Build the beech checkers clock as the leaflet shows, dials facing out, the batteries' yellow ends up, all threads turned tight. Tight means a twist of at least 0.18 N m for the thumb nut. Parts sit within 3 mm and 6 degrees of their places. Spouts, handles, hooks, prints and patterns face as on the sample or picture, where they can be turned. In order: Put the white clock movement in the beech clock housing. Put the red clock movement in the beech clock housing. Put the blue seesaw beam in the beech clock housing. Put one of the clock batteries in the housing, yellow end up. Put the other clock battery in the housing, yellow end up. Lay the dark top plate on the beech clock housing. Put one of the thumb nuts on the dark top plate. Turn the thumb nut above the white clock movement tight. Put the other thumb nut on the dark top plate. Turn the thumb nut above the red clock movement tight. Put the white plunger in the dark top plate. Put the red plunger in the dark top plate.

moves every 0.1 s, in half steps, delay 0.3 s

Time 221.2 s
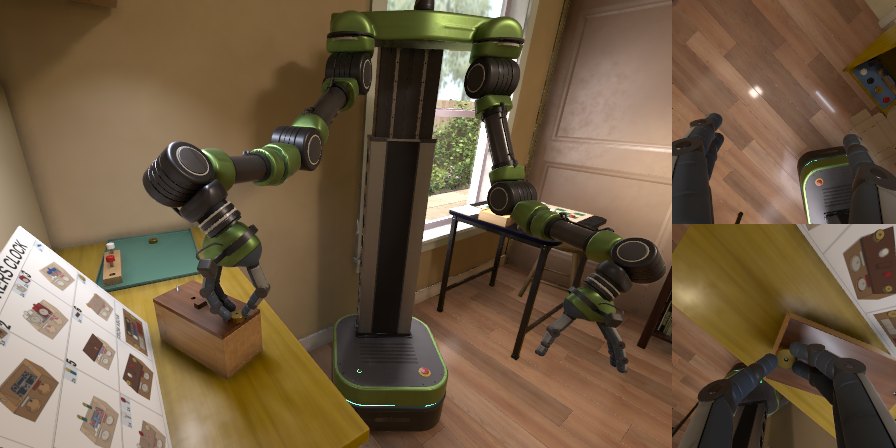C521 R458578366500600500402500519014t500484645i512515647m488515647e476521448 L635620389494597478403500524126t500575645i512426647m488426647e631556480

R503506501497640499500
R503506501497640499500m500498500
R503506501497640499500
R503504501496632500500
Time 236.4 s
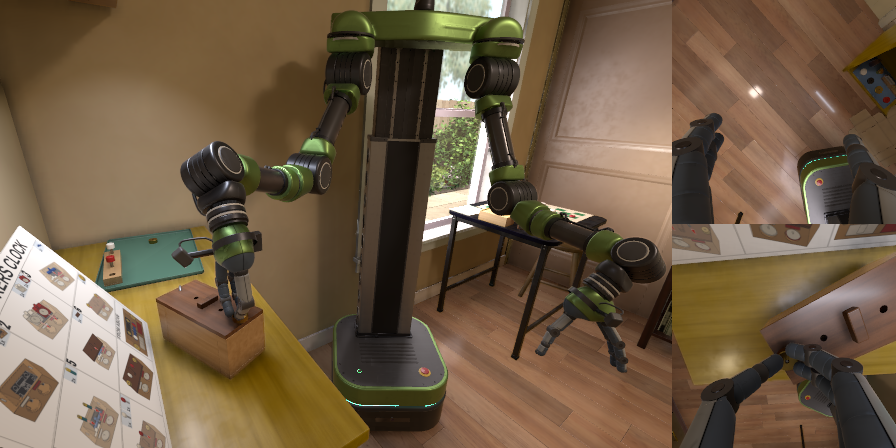C521 R459578366500600499443500582006t500491643i512510645m488517646e482538459 L635620389494597478403500524126t500575645i512426647m488426647e631556480

R502504506t500517491i500486493m500483493
R502500506t500506497i500496497m500491497
R502498506t500492502i500507500m500501500
Rt500487503i500511501m500505501
Rt500485503i500513502m500506501
R502500504t500486503i500508502
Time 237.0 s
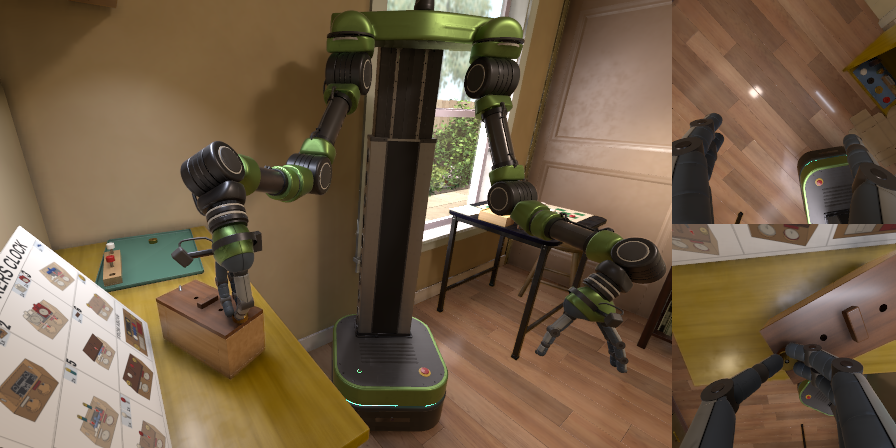C521 R459578366500600500444500583007t500490642i512511645m488517646e482538459 L635620389494597478403500524126t500575645i512426647m488426647e631556480

Rt500496501i500503501m500502500
R499496503t500496500i500504500m500504500
R499482503498500501500i500504500m500504500
R499466503494498502500m500504500
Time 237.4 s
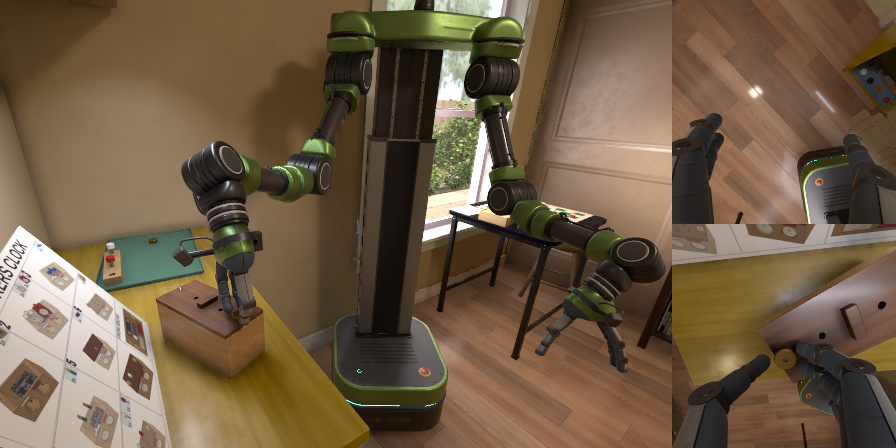C521 R459578366500600500444500583031t500474646i512522647m488522647e482538459 L635620389494597478403500524126t500575645i512426647m488426647e631556480

R493460505483490505500
R483462507469480509500
R456466510459466515500
R431468512455458523500
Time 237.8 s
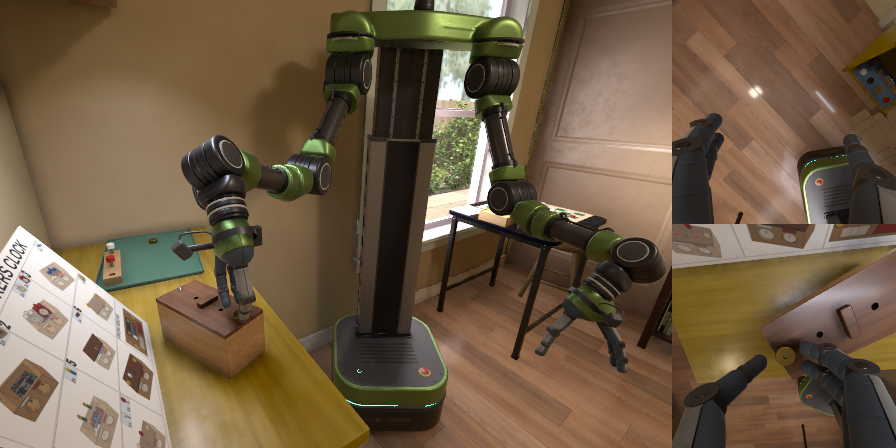C521 R459574366499600496443502582037t500473646i512526647m488526647e482539460 L635620389494597478403500524126t500575645i512426647m488426647e631556480

R403470517457452531500
R386476522464448537500
R374478529472446542500
R368484536481446547500
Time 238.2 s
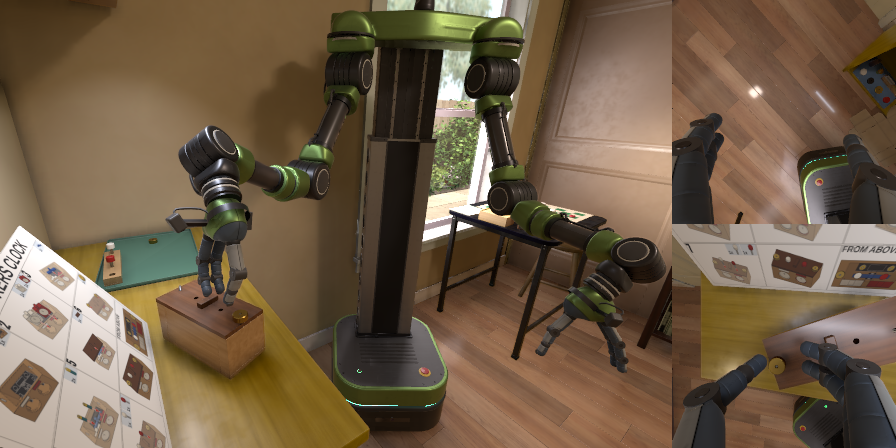C521 R448569367490595470425513564037t500472646i512526647m488526647e479544468 L635620389494597478403500524126t500575645i512426647m488426647e631556480

R365488544489448550500
R365492550496450552500
R368494558503452553500
R370494563510454554500
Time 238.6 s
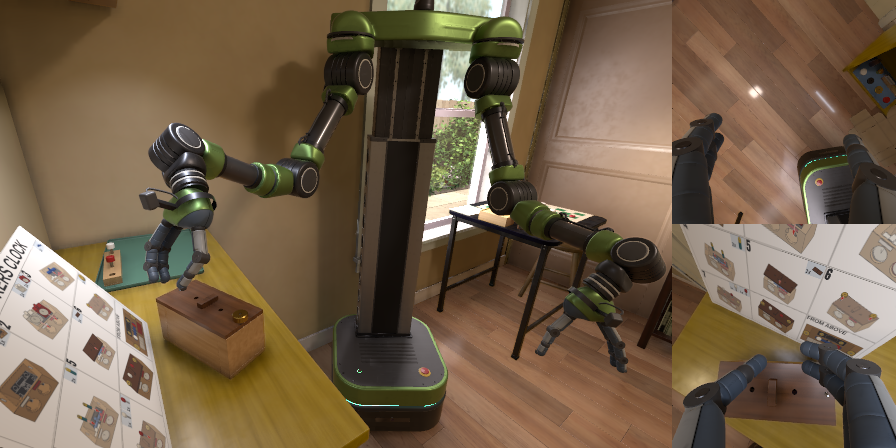C521 R425566372479585452407497536037t500472646i512526647m488526647e470542471 L635620389494597478403500524126t500575645i512426647m488426647e631555480

R376498572514456555500
R379500579520456552500
R385504588525456550500
R390504594529456548500
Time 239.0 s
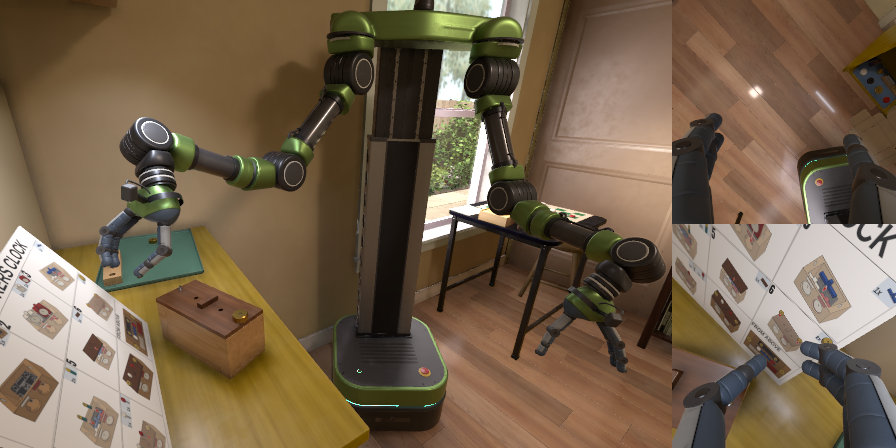C521 R401565383467578447407465507037t500472646i512526647m488527647e461538473 L635620389494597478403500524126t500575645i512426647m488426647e631555480

R399506599533458547500
R405508605536458544500
R411510613539460542500
R418512619542460539500
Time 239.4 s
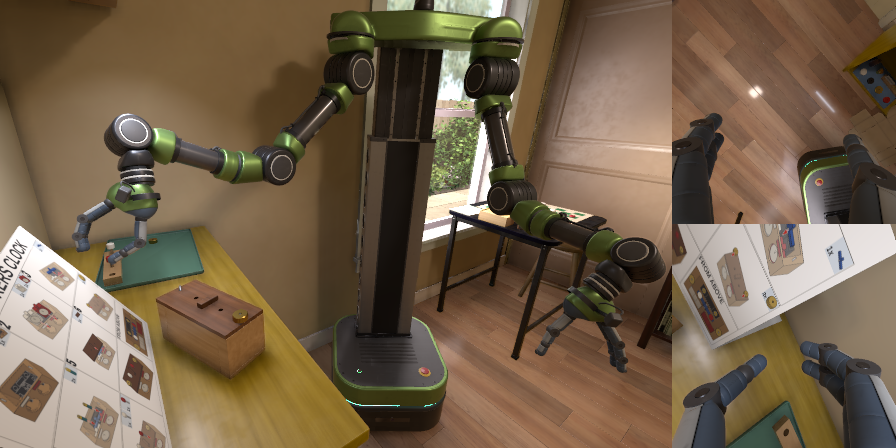C521 R380566399458575449423441476037t500472646i512526647m488527647e455535477 L635620389494597478403500524126t500575645i512426647m488426647e631555480

R427514624544460533500
R434514628547458530500
R442516631548458525500
R450518634550458520500
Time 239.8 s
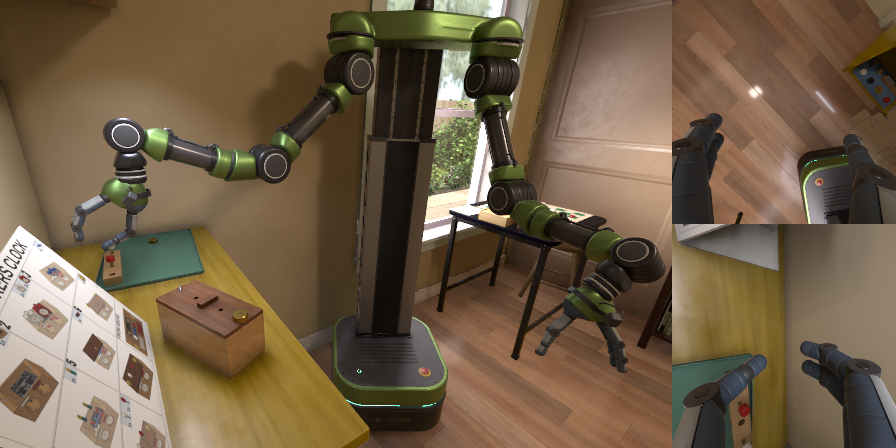C521 R365569419452576456448435444037t500472646i512526647m488527647e451535482 L635620389494597478403500524126t500575645i512426647m488426647e631555480

R460520636549460514500
R465520638548460510500
R474524639547458504500
R481526640547458498500
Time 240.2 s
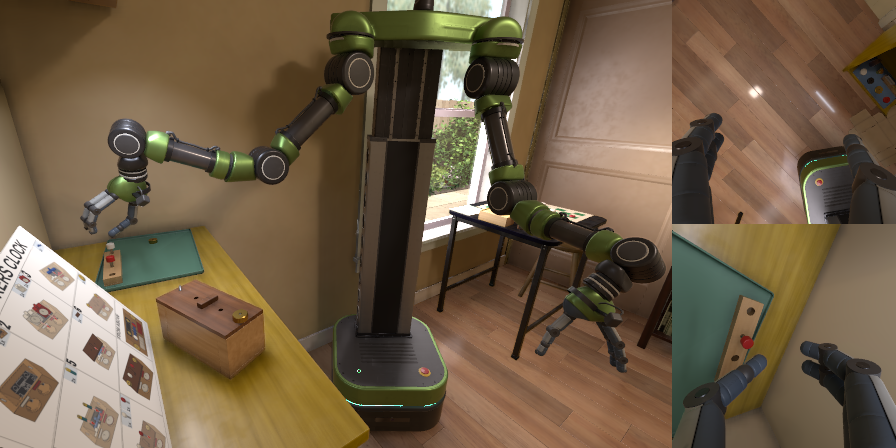C521 R354573445453582468476453415037t500472646i512526647m488527647e450538488 L635620389494597478403500524126t500575645i512426647m488426647e631555480

R488530642545458489500
R494534641542458482500
R498538635538456473500
R505540624535458464500
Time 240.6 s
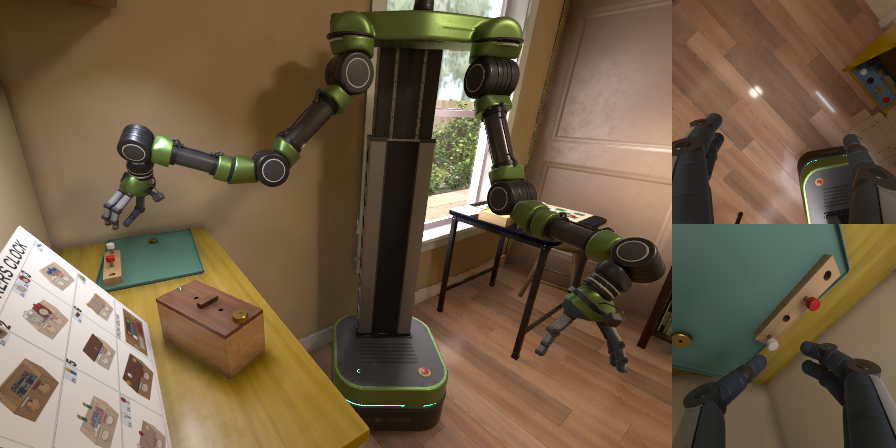C521 R351578467460589479497476403037t500472646i512526647m488527647e450541496 L635620389494597478403500524126t500575645i512426647m488426647e632555480

R506538597529466460500
R505534568522474458500
R504528535514484466500
R503518516509490475500
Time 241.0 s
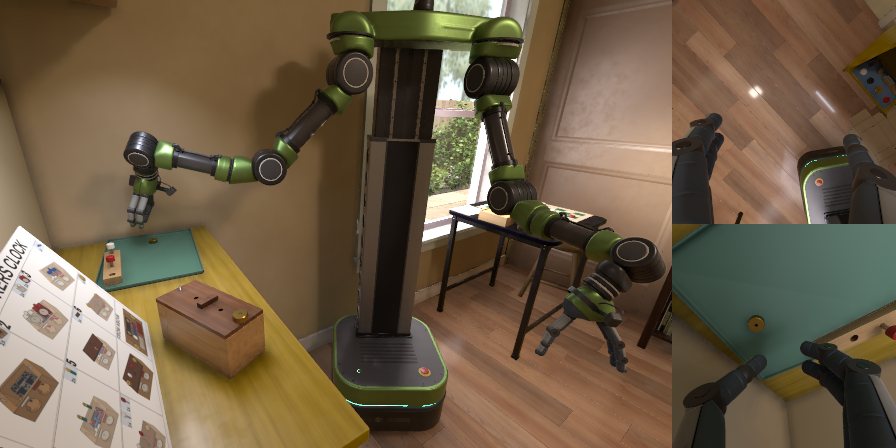C521 R351585489482598492519495402037t500472646i512526647m488527647e446540502 L635620389494597478403500524126t500575645i512426647m488426647e632555480

R502510506
R502502504502498495500
hold
hold
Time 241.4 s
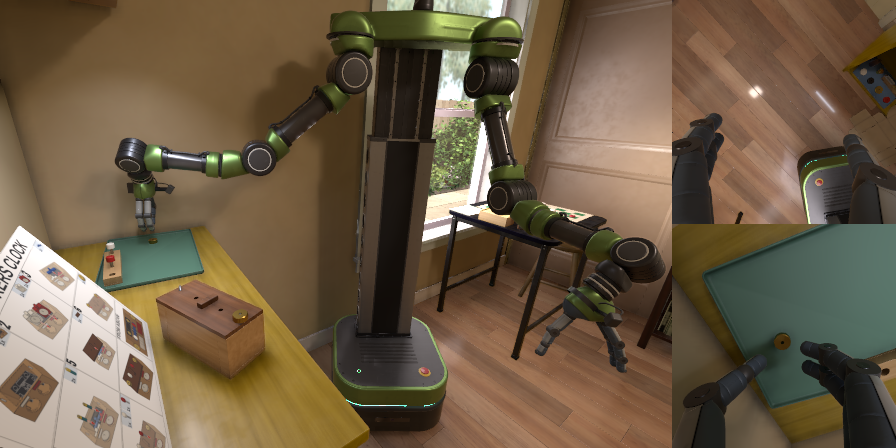C521 R352590494500600498527498404037t500472646i512526647m488527647e440533502 L635620389494597478403500524126t500575645i512426647m488426647e632555480

hold
R501514502
R502530504
R503546503
R503552503
